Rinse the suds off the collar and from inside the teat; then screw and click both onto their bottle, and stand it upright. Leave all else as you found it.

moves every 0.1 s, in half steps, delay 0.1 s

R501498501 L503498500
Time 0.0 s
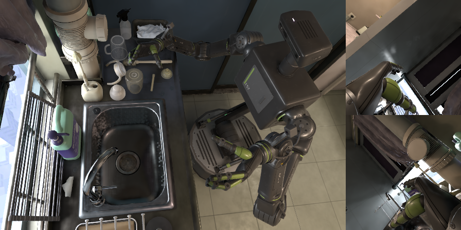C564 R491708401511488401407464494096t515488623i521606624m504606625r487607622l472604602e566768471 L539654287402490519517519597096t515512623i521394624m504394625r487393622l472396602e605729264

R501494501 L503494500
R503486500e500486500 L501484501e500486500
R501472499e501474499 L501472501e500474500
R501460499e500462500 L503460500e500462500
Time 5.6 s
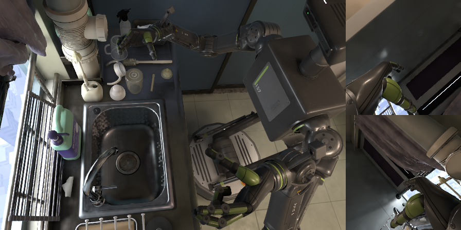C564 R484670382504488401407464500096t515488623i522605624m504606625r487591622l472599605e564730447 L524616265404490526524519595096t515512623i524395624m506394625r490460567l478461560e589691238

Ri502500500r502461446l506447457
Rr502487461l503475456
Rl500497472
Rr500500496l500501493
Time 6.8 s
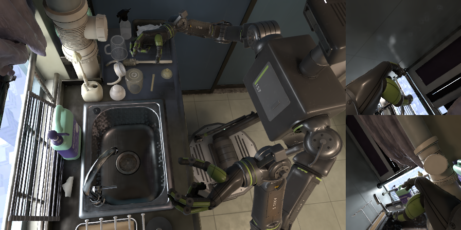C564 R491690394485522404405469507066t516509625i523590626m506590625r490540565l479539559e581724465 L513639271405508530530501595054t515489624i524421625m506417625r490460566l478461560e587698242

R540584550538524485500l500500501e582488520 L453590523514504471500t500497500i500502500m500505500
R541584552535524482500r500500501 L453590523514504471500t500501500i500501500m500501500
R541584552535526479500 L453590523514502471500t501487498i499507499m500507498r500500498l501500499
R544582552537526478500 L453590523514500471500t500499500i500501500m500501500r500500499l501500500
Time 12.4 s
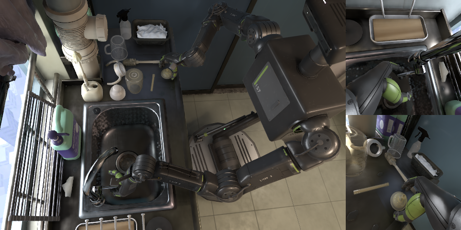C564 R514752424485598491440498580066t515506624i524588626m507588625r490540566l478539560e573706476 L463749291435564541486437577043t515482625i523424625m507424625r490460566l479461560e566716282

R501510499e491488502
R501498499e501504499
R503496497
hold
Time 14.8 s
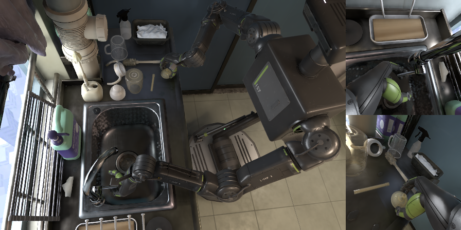C564 R514752423485598491440498580042t515518624i524575626m507575625r490540563l479539557e571704476 L464749291435564541486437577043t515482625i523424625m507424625r490460566l479461560e566716282

Ri499490498r500500497
Rr500500497l500500498
Rm500492498r500500497l500500498
R503494500
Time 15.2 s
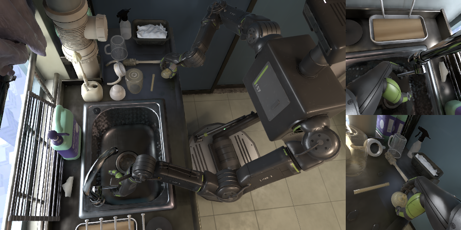C564 R514752423485598491440498580039t515519624i523573625m506572625r490540560l479539554e571704476 L463749291435564541486437577043t515482625i523424625m507424625r490460566l479461560e566716282

R503478500r500501498l500501498e490486504
R501460499e480470507
R501448499e477462507
R503446497r499501499l500501499e480464507
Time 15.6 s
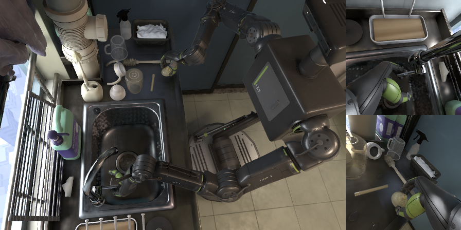C564 R514746423485598491440498580037t515520624i523573625m506572625r490541558l479540552e569701477 L464749291435564541486437577043t515482625i523424625m507424625r490460566l479461560e566716282

R501452489492500497500
R496460477481498493500
R488474460464498489500r500501499l500501499
R482488441448498487500
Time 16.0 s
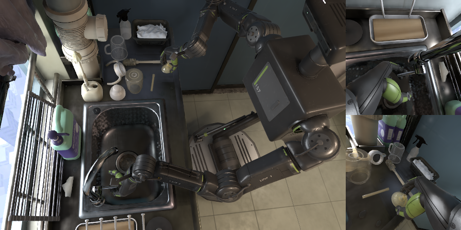C564 R513737420488598481440508579037t515520624i523573625m506572625r490541557l478541551e566695478 L464749291435564541486437577043t515482625i523424625m507424625r490460566l479461560e566716282

R478494421434498483500
R477496405426498480500
R475494397426500480500
R477490392430502482500e492566464
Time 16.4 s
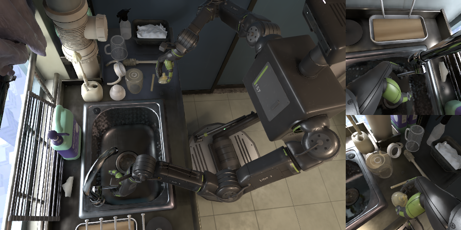C564 R509736401501578438443551564036t515521624i523573625m506572625r490542556l478542551e566696478 L463749291435564541486437577043t515482625i523424625m507424625r490460566l479461560e566716282

R478486391436504485500
R479484393440506487500
R479480393444506485500
R481478391447506486500
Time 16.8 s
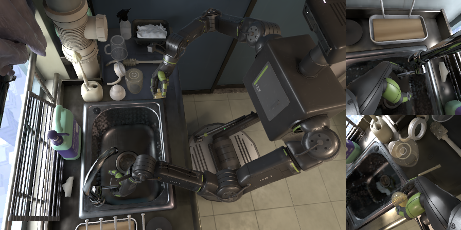C564 R504732376507542409452581534036t515521624i523573625m506572625r490542556l478542551e564710469 L463749291435564541486437577043t515482625i523424625m507424625r490460566l479461560e567716282

R479478390449508484500
R475478391450508483500
R471478392449508479500
R467482393449508476500e487558399
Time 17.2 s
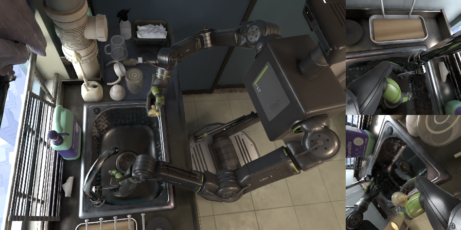C564 R499726352506504400464593502036t515521624i523573625m506572625r490542556l478542551e560724453 L463749291435564541486437577043t515482625i523424625m507424625r490460566l479461560e567716282

R458484396448508471500
R452486398445508468500
R445488405444508464500
R441494413446506460500 L501496499
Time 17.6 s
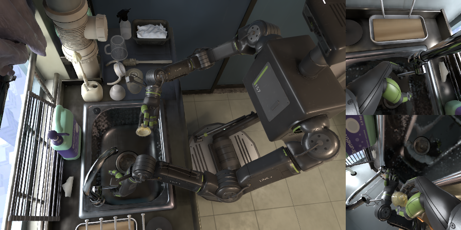C564 R488720328495460409489591461036t515521624i523573625m506572625r490542556l478542551e557735424 L463749291435564541486437577043t515482625i523424625m507424625r490460566l479461560e566716282

R439498423447504459500e475496394 L503488500
R437502433448502460500e466480407 L503480500
R442506450457502466500e468474416 L501474499
R455506465468502473500 L500474500
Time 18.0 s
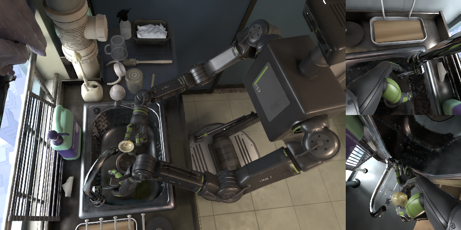C564 R475719313479433429512571430036t515521624i523573625m506572625r490542556l478542551e551732404 L464746291435564541486437576044t515482625i523423625m507424625r490460566l479461560e566715281

R478502482483502483500 L499472501
R495496494 L499470501i501504500
R503496503 L500476503
Li501506500
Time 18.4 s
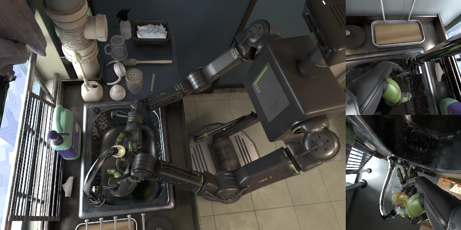C564 R472719311474429434517564425036t515521624i523573625m506572625r490542556l478542551e550731398 L463743291435564541485437576046t515482625i523420625m507424625r490460566l479461560e565714281

Li501507500
Rt501517497i500491499m500491498r500501500 Li501508500
Li501508499
Li501508499
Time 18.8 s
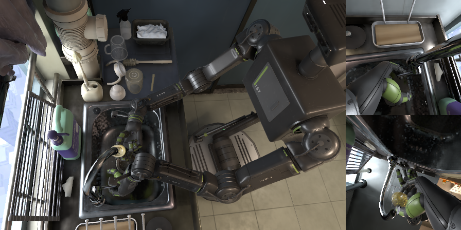C564 R472720311474430434517564425036t515521624i524572625m506571625r490542556l478542551e550731398 L463742291435564541485437576045t515482625i524421626m507424625r490460566l479461560e565714281

R503496503t501518496i499490498m500490497 Li501508499
R502496506 Li500508499
hold
hold
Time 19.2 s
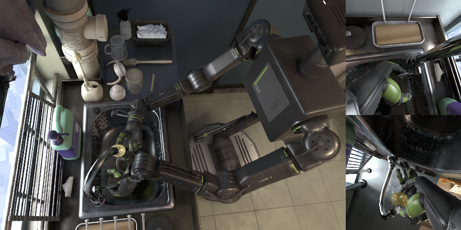C564 R472719311474430434517564425035t515521624i524572625m507571625r490543556l478542551e550731399 L463742291435564541485437576044t515482625i524423625m507424625r490460566l479461560e565714281

R501496501499500501500
hold
R503496500
R501498499
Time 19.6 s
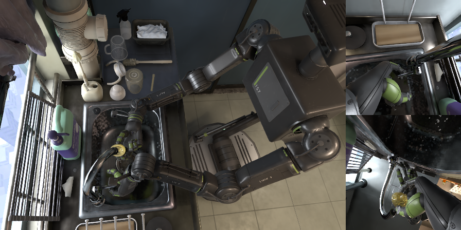C564 R472719311474429434516564425035t515521624i524571625m507571625r490543556l478542551e550731398 L463742290435564541485437576044t515482625i524423625m507424625r490460566l479461560e565714281

R503498497 Li500508499
R504496499
R507496502
R507498505
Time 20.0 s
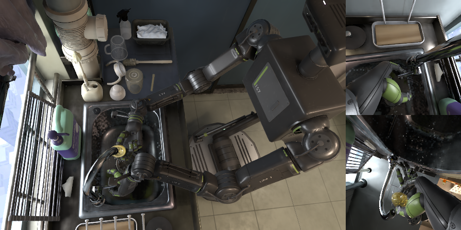C564 R472719311474429434517564425035t515521624i524571625m507571625r490543556l478542551e550731398 L463742290435564541485437576044t515482625i524424625m507424625r490460566l479461560e565714281

R507498507
R502498509
R500498508
R497496505
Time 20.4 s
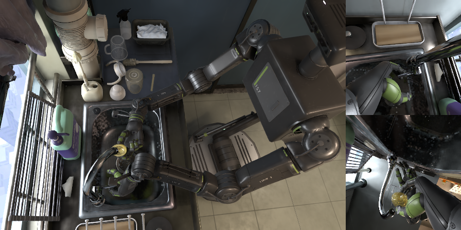C564 R473719312474429434517564425035t515521624i524571625m507570625r490543556l478542551e551732399 L463742290435564541485437576044t515482625i524424625m507424625r490460566l479461560e565714281

R497496503
R499498499
hold
R503496500
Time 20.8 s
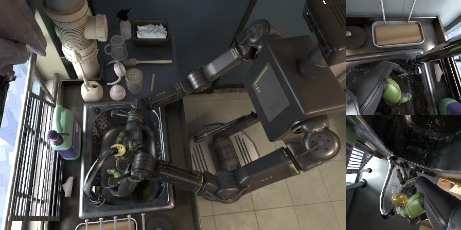C564 R472720312474429434517564425035t515521624i524571625m507570625r490543556l478542551e550731399 L463742290435564541485437576044t515482625i524424625m507424625r490460566l479461560e565714281

hold
hold
hold
Li500507500
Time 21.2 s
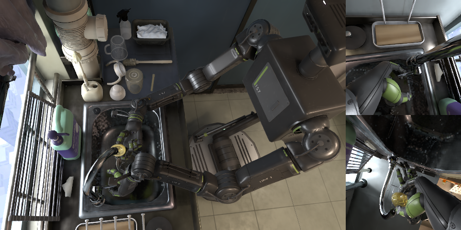C564 R472719311474429434517564425035t515521624i524571625m507570625r490543556l478542551e550731399 L463742290435564541485437576043t515482625i524424625m507424625r490460566l479461560e565714281

R505506503508500503500
R511520509525500510500
R516534518543498518500 Li500506499
R520540522553498523500
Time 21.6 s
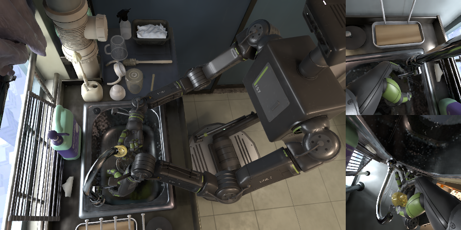C564 R473723312477437426513573433034t514521624i524571625m507570625r490543556l478542551e550731402 L463742290435564541485437576043t515482625i524424626m507424625r490460566l479461560e565714281

R524540527557496525500
R527536530558494526500
R526528533559494528500
R528522537559492528500e477468558
